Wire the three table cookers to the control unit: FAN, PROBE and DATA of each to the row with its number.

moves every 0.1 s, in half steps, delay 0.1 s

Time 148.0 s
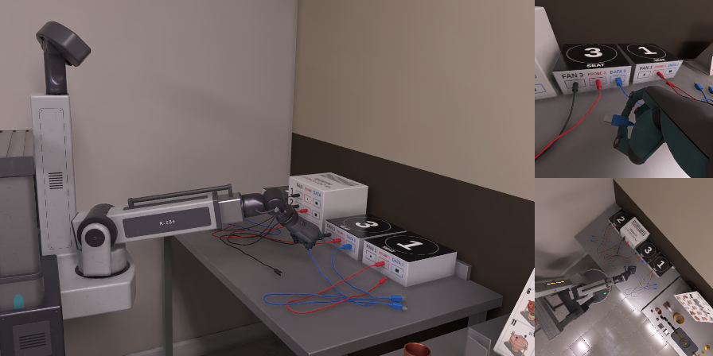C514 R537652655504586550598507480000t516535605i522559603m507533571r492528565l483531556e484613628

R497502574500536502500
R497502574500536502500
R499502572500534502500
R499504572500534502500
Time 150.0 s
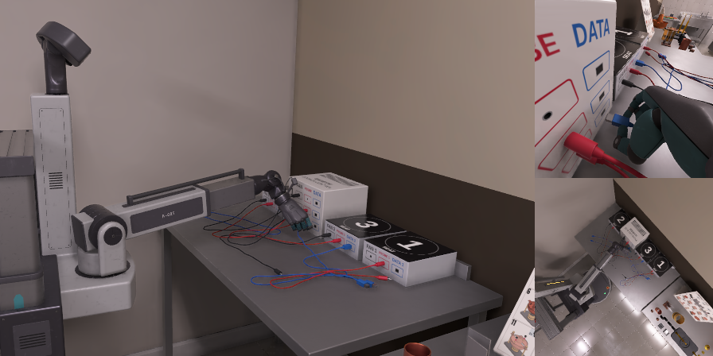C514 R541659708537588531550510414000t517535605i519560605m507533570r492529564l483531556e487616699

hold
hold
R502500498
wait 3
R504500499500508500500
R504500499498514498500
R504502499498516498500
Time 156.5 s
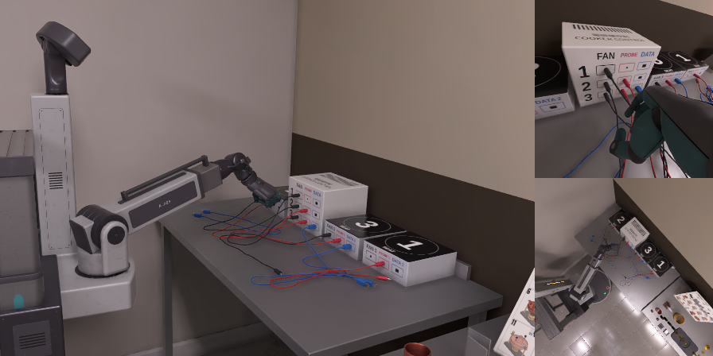C514 R504640725506589545596507474009t518528604i518567606m506536587r491532579l482532571e456602689

R446512524500464500500
R446512524500464500500
R446512524500464500500
R446512526500464500500
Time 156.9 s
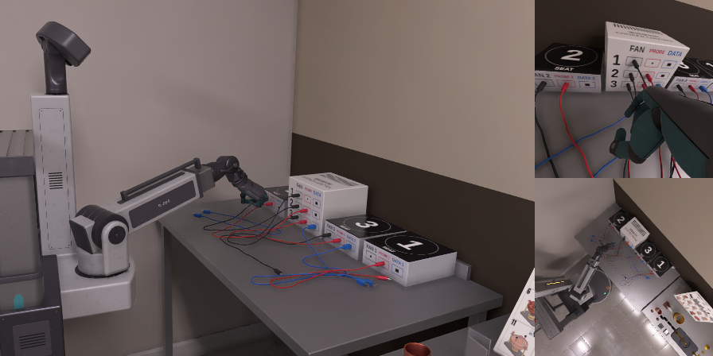C514 R489643731492590543600507504009t518528604i518567606m506536587r491532579l482532571e449604687

R446512526500464500500
R446512524500466500500
R446512524500466500500
R446512526500464500500
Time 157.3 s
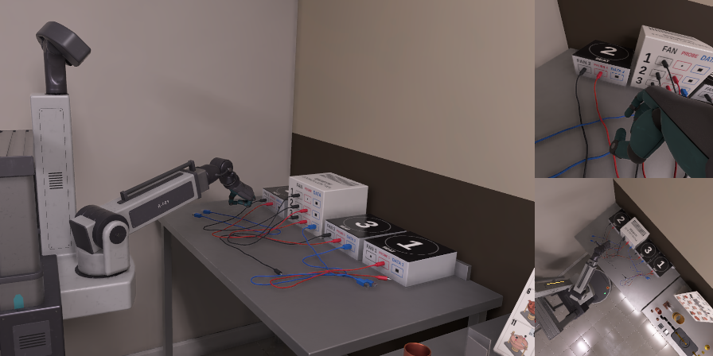C514 R476646737482590539595506531009t518528604i518567606m506536587r491532579l482532571e444606687

R446512526498464500500
R446512524498464500500
R446512524500464502500
R446512524500464502500
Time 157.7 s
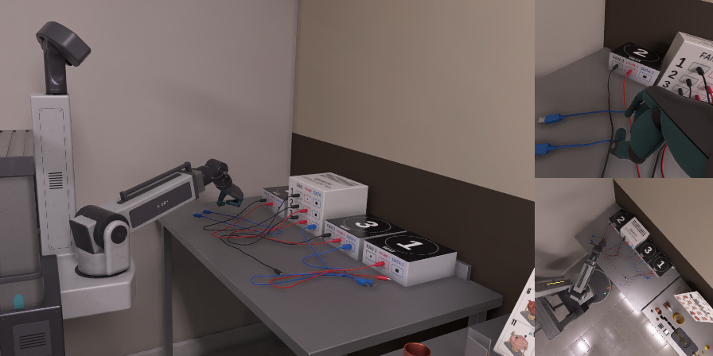C514 R463649742473591531583506555009t518528604i518567606m506536587r491532579l482532571e441608689

R446512526500464500500
R446512526500464500500
R446512526498466500500
R448514525498466500500
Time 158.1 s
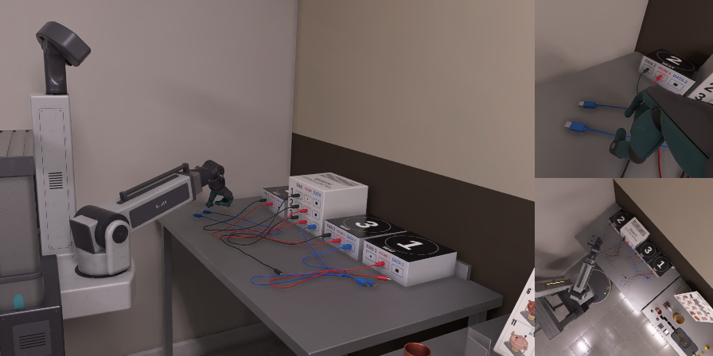C514 R451651747467591523567506574009t518528604i518567606m506536587r491532579l482532571e438610693

R456520522500472500500
R465528516500482502500
R480528510500490502500
R493522506
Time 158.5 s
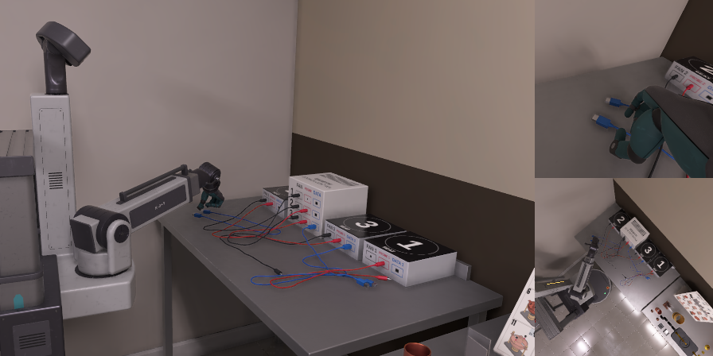C514 R440655752463592514549506587009t518528604i518567606m506536587r491532579l482532571e435614698

R498512500
hold
hold
hold
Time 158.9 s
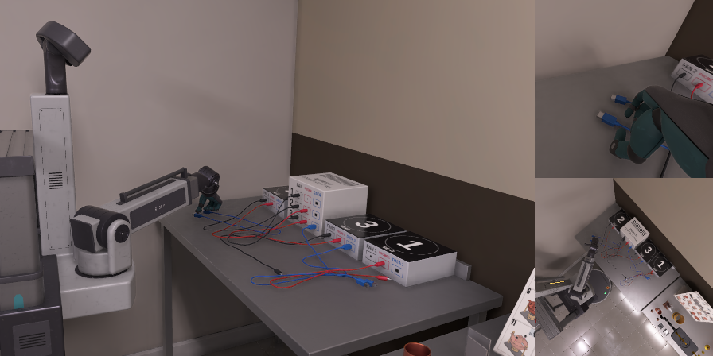C514 R438659753462591513546506588009t518528604i518567606m506536587r491532579l482532571e434616699

R499504504
R494510509
R488518513
R485522515
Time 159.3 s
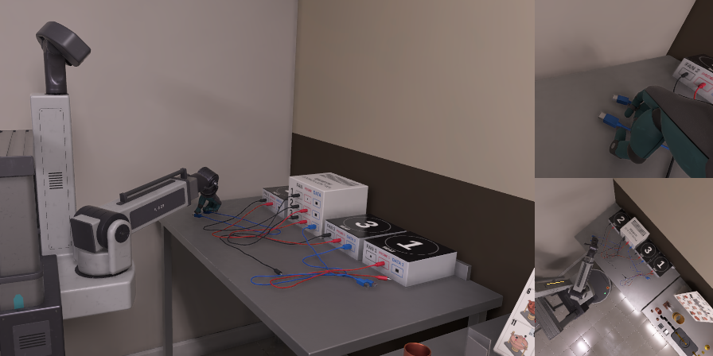C514 R436661754462591513546506588009t518528604i518567606m506536587r491532579l482532571e434617700

R486522513
R491522506
R497518503
R498514502
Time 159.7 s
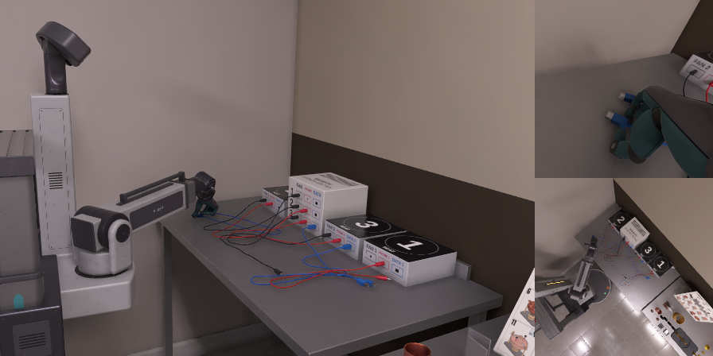C514 R433666757462591513546506588009t518528604i518567606m506536587r491532579l482532571e431621702

R500508500
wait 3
R500506498t500501500i500499501
Rt499504500i500496500
hold
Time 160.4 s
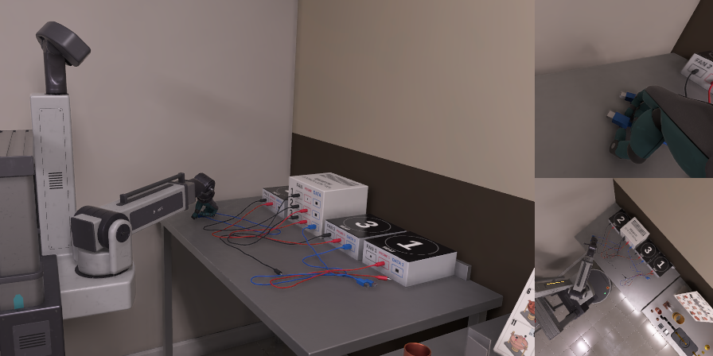C514 R433667757462591514546506588008t518528604i518566604m506536587r491532579l482532571e431623702

Rt500504500i500496501
Rt500503500i500496501
Ri500496501
Rt500501498i500498499r500500499
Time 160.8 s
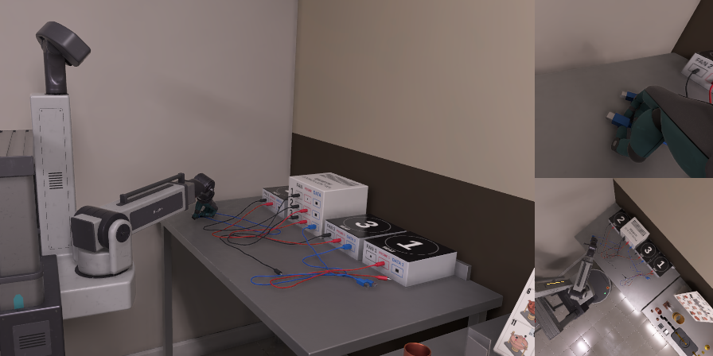C514 R433667757462591514546506588001t517532604i519561604m506536587r491532579l482532571e430623703

Rt501508495i502493496m500499496r500499496l501499497
Rt502515491i503487491m500498496l502499496
Rt502515492i503486492m500498496r500499496
R502498500t502517491i503484490m500498496r500499496l502500496
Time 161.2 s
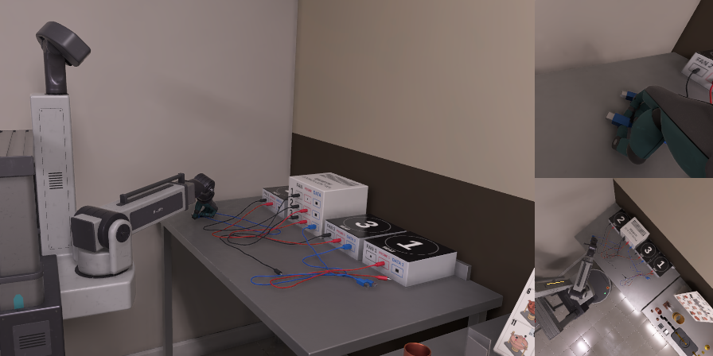C514 R433668757462591514546506588000t518534603i519559603m506535584r492531576l482532568e430623702

R504490499i503485491m500498496r500499496l502499496
R504478499t502515492i503486492m500499496r500499496l501499496
R506466499500502500500t501510494i502490495m500499496r500499496l501499496
R512460499500506500500t501507496i501493497m500499496r500499496l500499496
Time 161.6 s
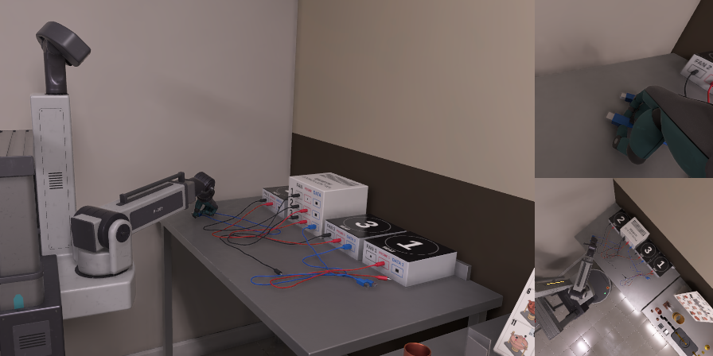C514 R433666757462591513546506588000t518534604i519559603m506533580r492530573l484531564e431621703

R520466500500518500500m500499496r500499496
R525474501500528500500i501492495m500499496r500499496l500500498
R529476500500532500500m500499496r500500496
R535478501500536500500
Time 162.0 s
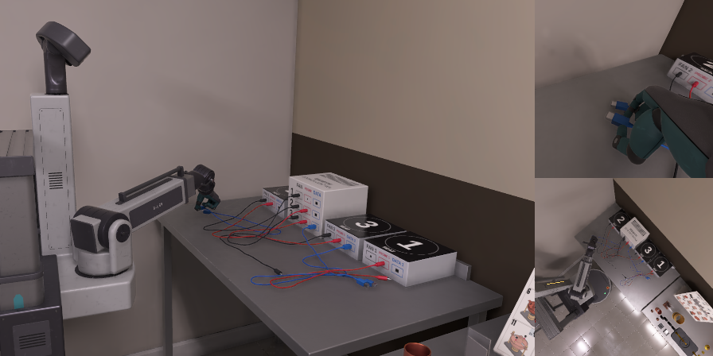C514 R437658757464592518557506582000t518534605i519560604m507532575r492529568l483530559e430615702

R537480500498538500500t501508495i502491495m500500497r500500497l501501499
R537484500498536500500t501509494i502489494r500500497
R537488502500536500500t501511493i502487493m500501498r500500497
R539490502500536500500t501513492i502486491
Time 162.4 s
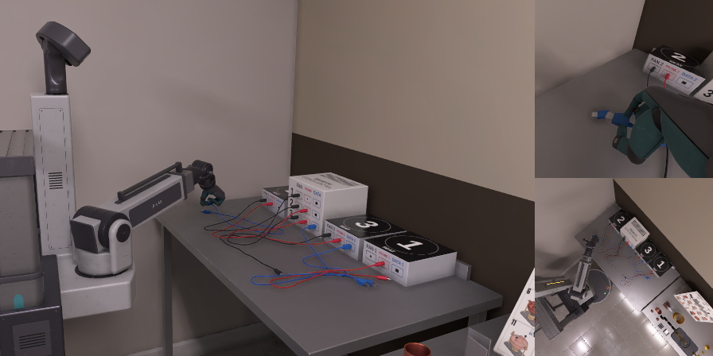C514 R445653758470592527577507563000t518534604i519560604m507532571r492529565l484531557e429611703

R541492501500538500500t501509494i501490494r500500497
R541496501500538500500t501508495i500491495
R541500501498536500500t501509494i501490494
R541500501498536500500t501508495
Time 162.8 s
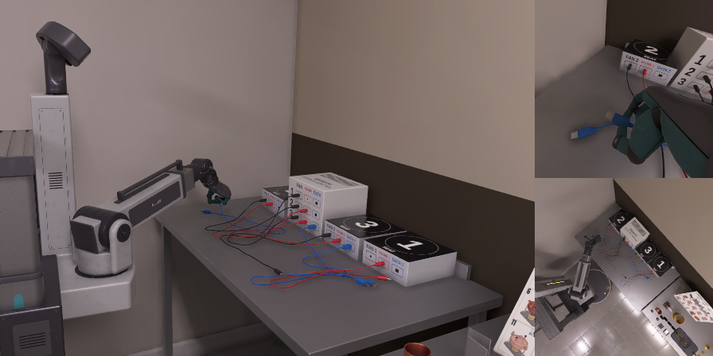C514 R452652759477591533591508541000t518534604i519560604m507532570r492529564l484531556e429610706

R543500501500538500500i501491495
R543500501500538500500t500507496
R541502501500536500500t500508495r499500499l500500501
R542502503500536498500t500510494i502489494
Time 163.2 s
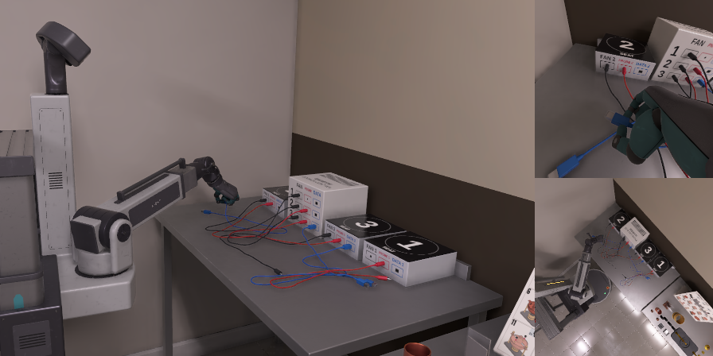C514 R463652760488591539599509511000t518534605i519560604m507532570r493529564l484531556e431610712

R542500503498536500500t500507495i501492495
R541500501498536500500i502492495
R543502501500538500500
R542502503500538500500i502491495
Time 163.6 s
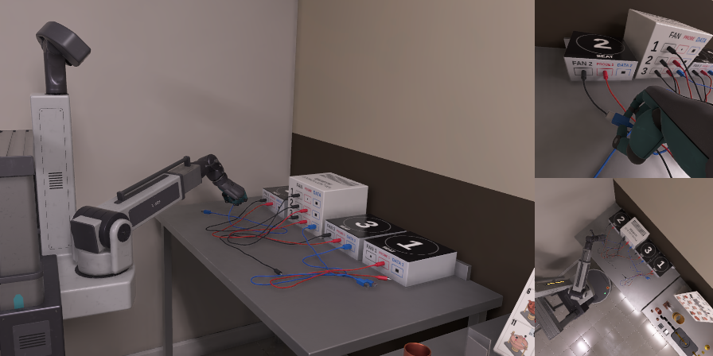C514 R472652760499592540598509483000t518534604i519560604m507532570r492528564l483531556e434609720

R542502503500536500500
R544502503500536500500t501507496
R543502501500536500500
R541502501500536500500
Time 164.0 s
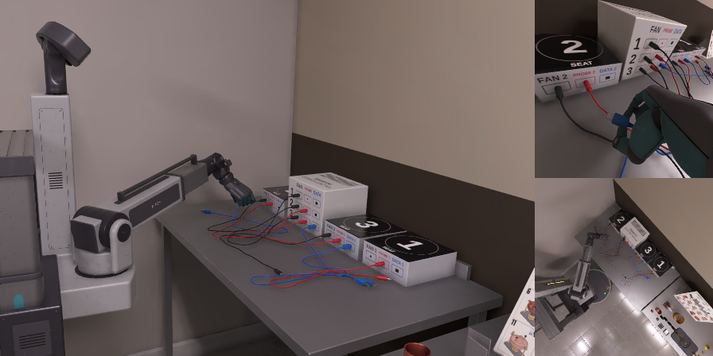C514 R482653761510591539589509456000t518534604i519560604m507532570r492528564l483531556e440610729

R542502503500538500500
R544502503500538500500
R544500503500536500500
R541500501500536502500
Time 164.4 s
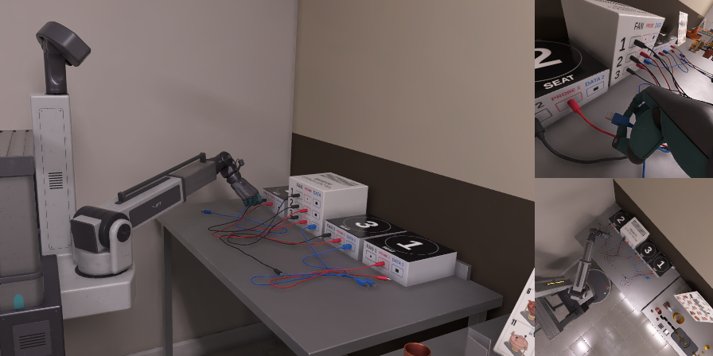C514 R491653762521591535573509432000t518534604i519560604m507532570r492528564l483531556e447610739

R539502502498536502500
R537504502498532500500t500508495i501490494
R531510504500524500500t500507496i501491496
R525518503500514500500
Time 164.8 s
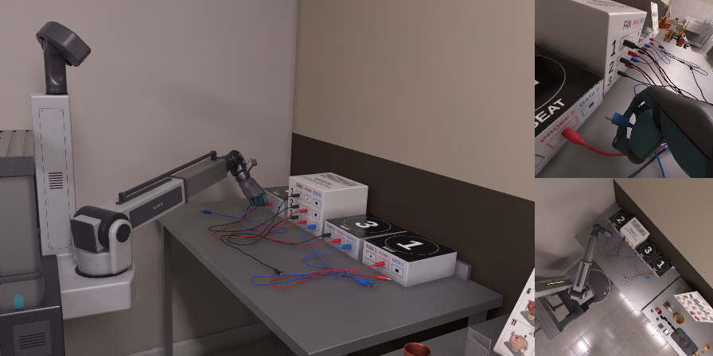C514 R499653762528592529555510417000t518534604i519560604m507532570r492528564l483531556e457610749

R517522503500508500500
R509520502i502491495
R504512501
R502504500
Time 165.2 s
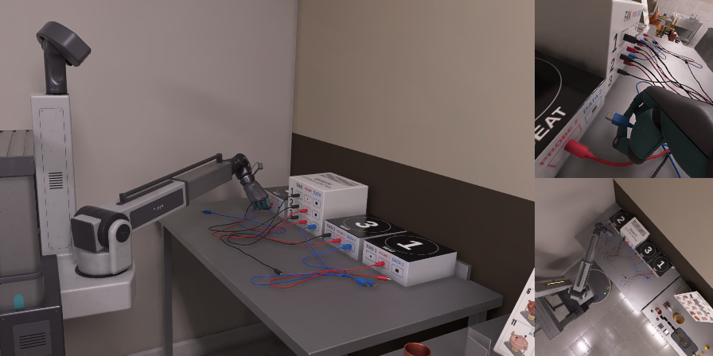C514 R504658763531592526546510412000t518534605i519560604m507532570r492528564l483531556e461613752

hold
hold
R511500502498502502500
R520500506497506503500
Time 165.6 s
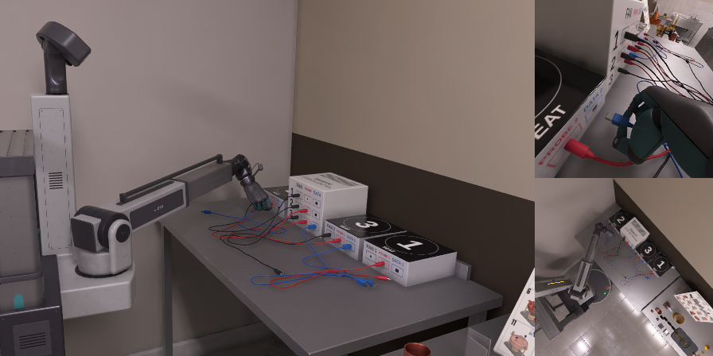C514 R504658763531592526546510412000t518534604i519560604m507532570r492528564l483531556e461614752

R524500509497508503500
R522500508498508502500
R515500505
R511500504
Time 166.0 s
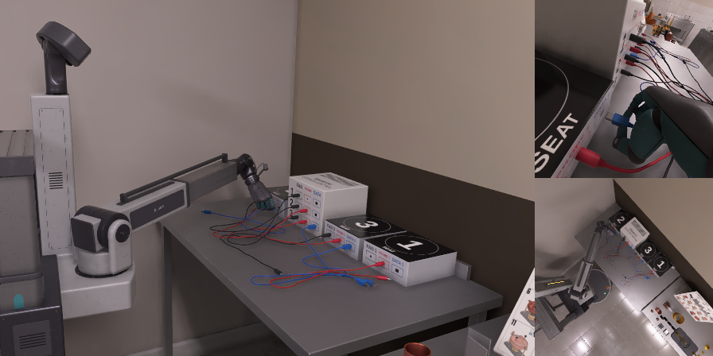C514 R508659765530593522541509409000t518534604i519560604m507532570r492528564l483531556e466614756

R509498502
R509498502
R509500502
R508500500
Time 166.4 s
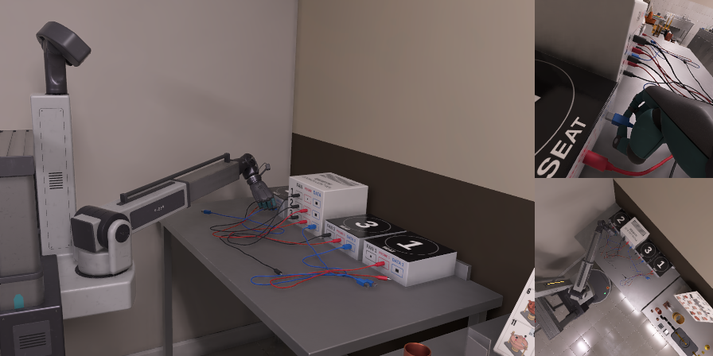C514 R510658766530593522540509409000t518534604i519560604m507532570r492528564l483531556e468614757

hold
Rt502508495i502489493
Rt502510494i502488492
Rt502512493i502486491
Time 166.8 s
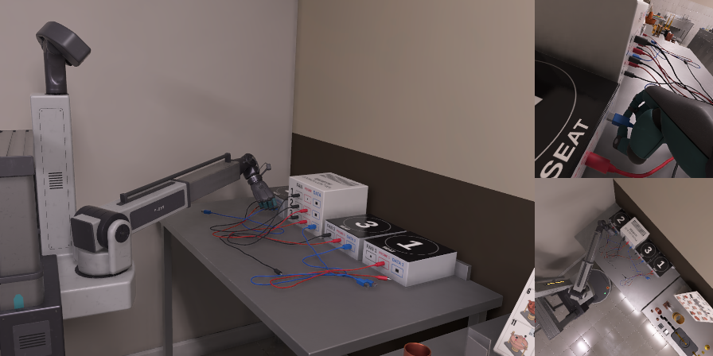C514 R511658766530593522540509409000t517534604i519560604m507532570r492528564l483531556e469614757

R504500501t503516490i503484488
R507500503t503521487i504480485
R509500502t503521486i504480484
R511500504t504521486i505480485
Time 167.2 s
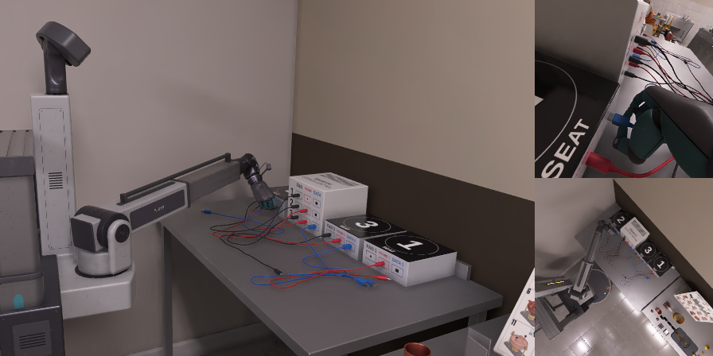C514 R511658766530593522540509409000t517535604i519559603m507532570r492528564l483531556e469614758

R513500505
R513502505
R515502505
R518502506
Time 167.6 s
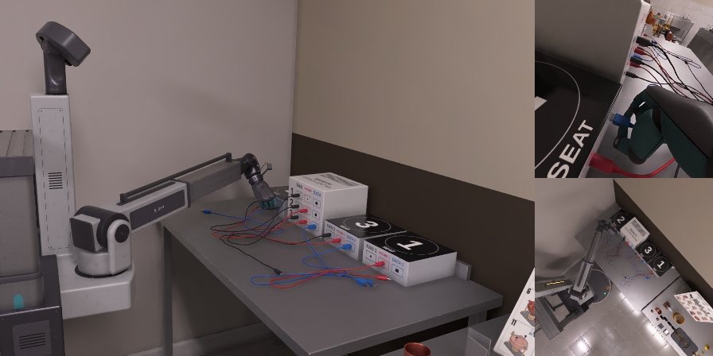C514 R512658767530593522540509409000t517535604i519559603m507532570r492528564l483531556e470614758

R518502508
R516502509
R514502509
R512502510
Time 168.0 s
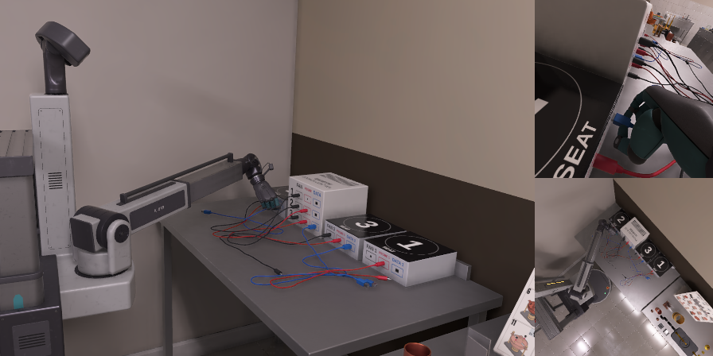C514 R513659767531593522540509409000t516535604i519560603m507532570r492528564l483531556e471614759

hold
hold
hold
hold
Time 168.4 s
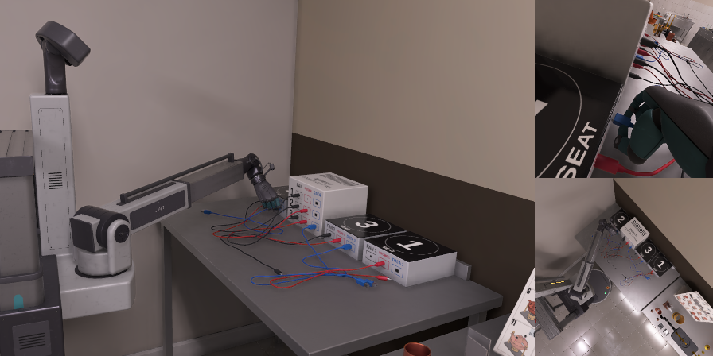C514 R514659767531592523540509409000t517535604i519560603m507532570r492528564l483531556e472614759

hold
R506500501
R505500497
R508500498
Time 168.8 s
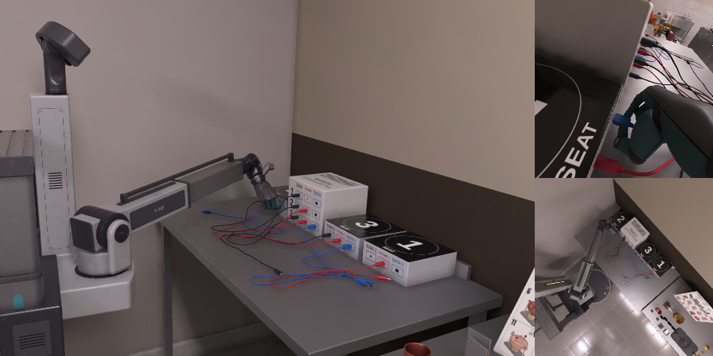C514 R514659768531592523540509409000t517535604i519560603m507532570r492528564l483531556e472614759

R513500501
R515500503
R515500505
hold
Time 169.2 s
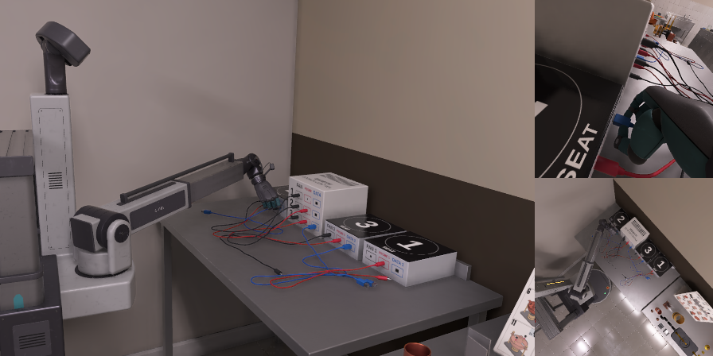C514 R514659768530593522541509409000t516535604i519560603m507532570r492528564l483531556e472614759

hold
hold
hold
hold
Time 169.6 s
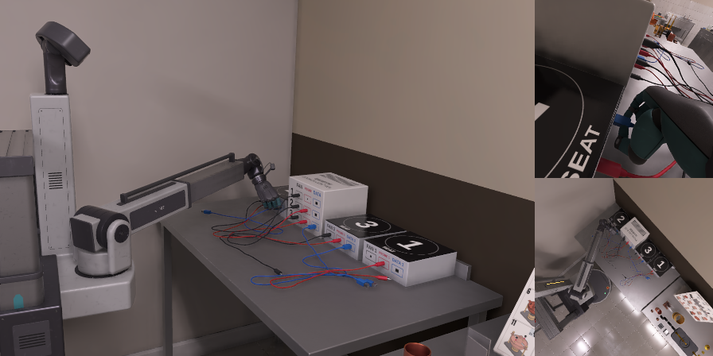C514 R515659768531593523541509409000t515535604i519560604m507532570r492528564l483531556e473614759

hold
R506500499
R502500498t504516489i504484489
R501498496498502502500t501506497i501494497r500500499l501500500
Rt499500500i500501500r500499500l501500500
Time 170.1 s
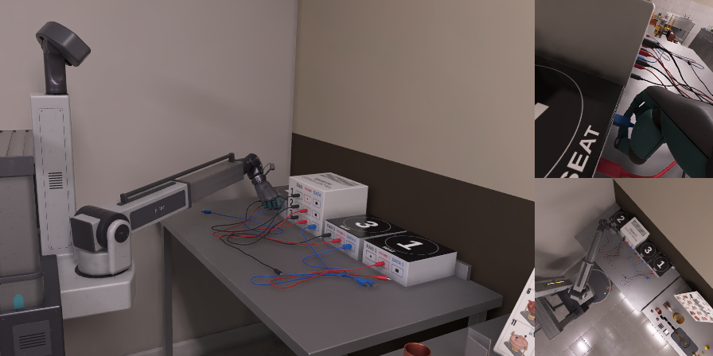C514 R515659768531592523541509409000t516535604i519560603m507532570r492528564l483531556e472614759

Rt499499500r499500500l500500501
Ri500501500r500501500l500500501
R502500498500500500500t500499499i500501500r500501500
Rt500497500i499503500r500500499
Rt501494499i499506501m500500504r500500503l500500503
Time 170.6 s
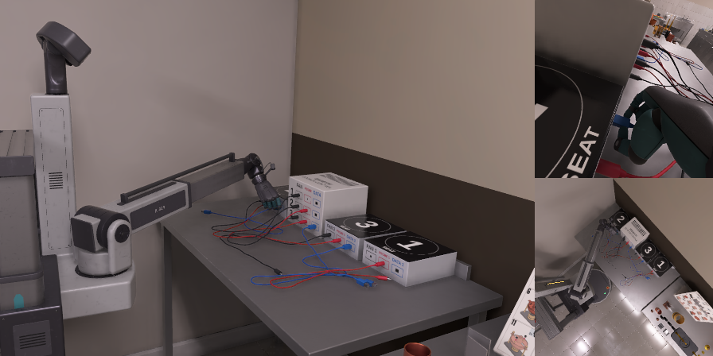C514 R515658767530593522540508409000t515533605i519562604m507532570r492529565l483531557e473614759

Rt501493499i499505501m500501507l500500505
Rt502496499m500502512r499502509l500501510
Rt502500500m500502510l500501506
Rm500502506r500501506
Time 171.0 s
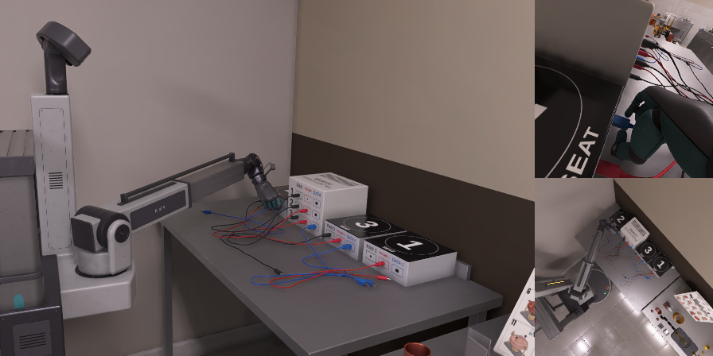C514 R515659767530593522540508409009t516526604i518567605m507533577r492529569l482531561e473614759

R500498498m500502504r500501503l500500504
R495492495m500501503r500501503l500500505
R488482492m500501503l500501505
R479474490500498500500m500501503
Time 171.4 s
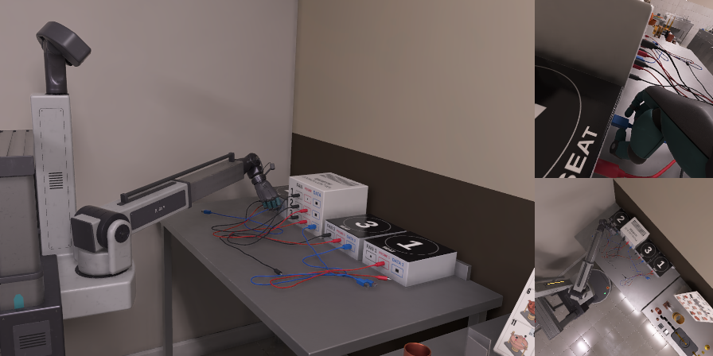C514 R514658767530593522540508409008t518528604i518568605m507535584r491531576l482531568e472613759

R473470489500492500500
R472478492500482500500
R474490495500474500500
R475498497500468500500
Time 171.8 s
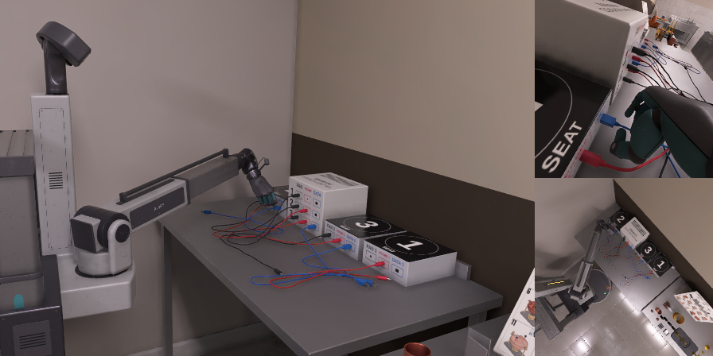C514 R508652765529593524547508412009t517528604i518568605m507536587r491531578l482532570e466608755

R473500498502464500500
R471500498502464500500
R471500500500464500500
R471500500500464500500
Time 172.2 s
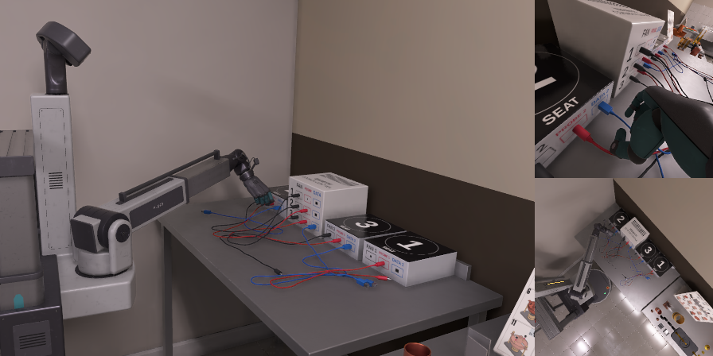C514 R502652765522593531568508427009t517528604i518568605m507536587r491531578l482532570e458609746

R471500498502464500500
R471500498502466500500
R471500500500466500500
R473500500500464500500
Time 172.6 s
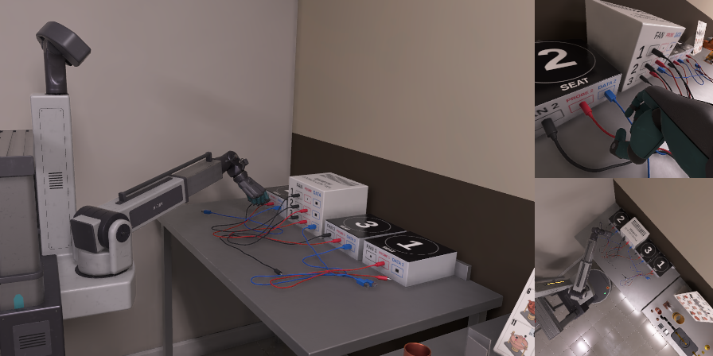C514 R496652765514592535583508445009t517528604i518568605m507536587r491531578l482532570e451609738

R473500500502464500500
R471500498502464500500
R471500498502464500500
R473500500500466500500
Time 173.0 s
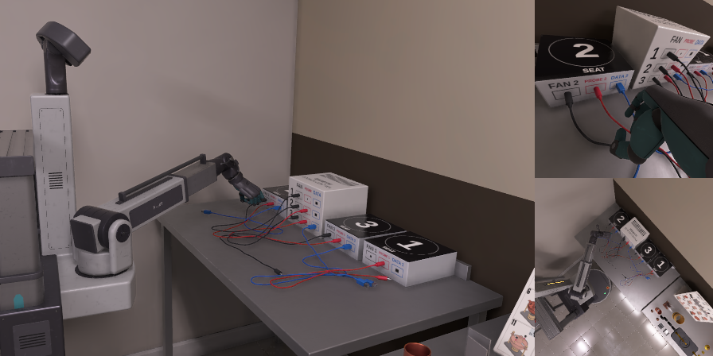C514 R488653766503592538596508473009t517528604i518568605m507536587r491531578l482532570e447610729

R473500500500466500500
R471500500502464500500
R471500500502464500500
R473500500500464502500
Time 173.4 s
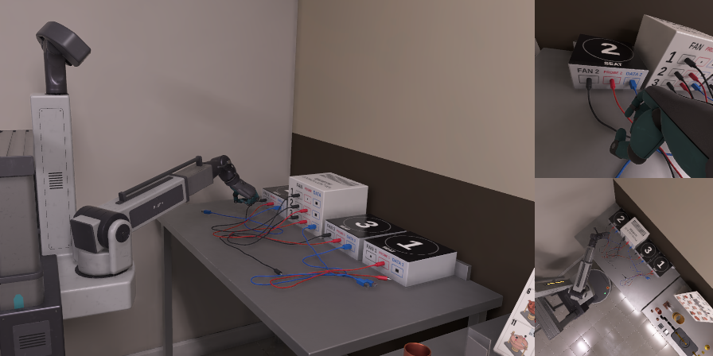C514 R481653766493592538600507500009t517528604i518568605m507536587r491531578l482532570e444610722

R473500500500464502500
R473500500502466500500
R471500500502466502500
R471500500500464502500
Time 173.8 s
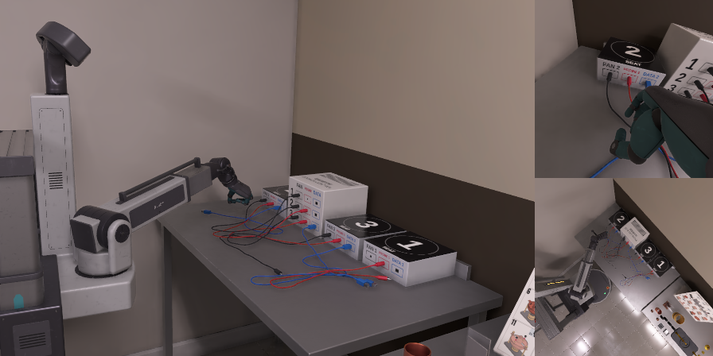C514 R474653766484592535596507527009t517528604i518568605m507536587r491531578l482532570e444610717

R474500502502464502500
R474500502502464502500
R471500500500464500500
R471500500500464500500
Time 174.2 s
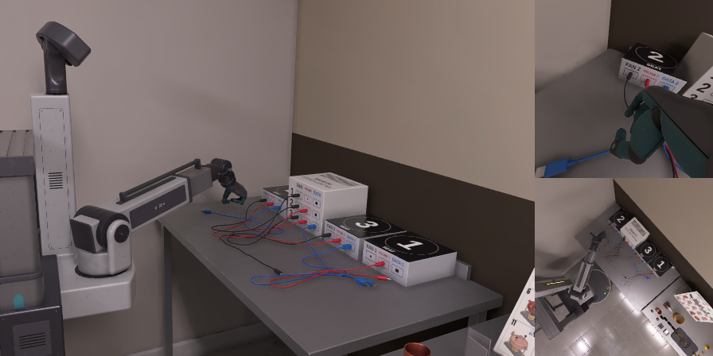C514 R467653766474592530585507553009t517528604i518568605m507536587r491531578l482532570e445611713

R473500500502464502500
R473502500502466502500
R472502502500466502500
R472500502500464502500
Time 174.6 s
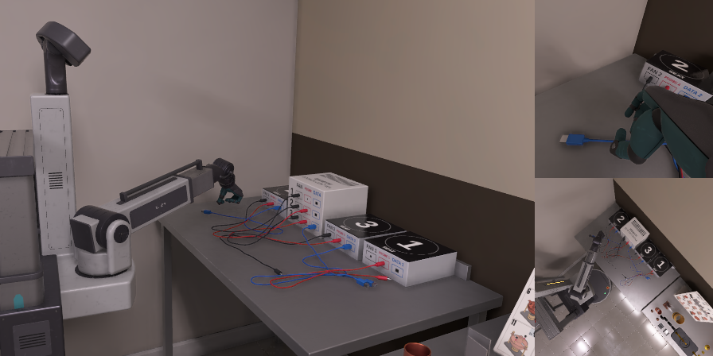C514 R460654766467592522567506574009t517528604i518568605m507536587r491531578l482532570e447611712

R472500502500464502500
R473500500500464500500
R474502502500466500500
R474510503500472502500
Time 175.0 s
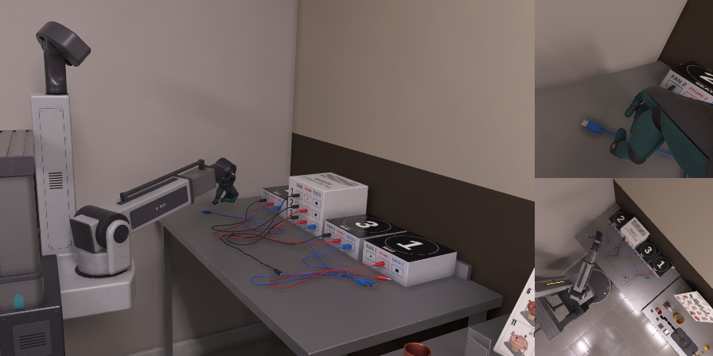C514 R453654766462592512545507589009t517528604i518568605m507536587r491531578l482532570e449611713

R478520503500482502500
R486524501500490502500
R492522502
R496514501
